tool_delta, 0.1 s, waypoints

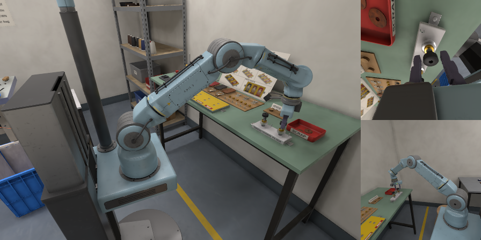R 440 452 719, 0 100 0, -51 0 -86, 36. Base. Camera 1386, -2 52 86, 100 3 0

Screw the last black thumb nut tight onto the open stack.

R495503500500500464481 B500500500
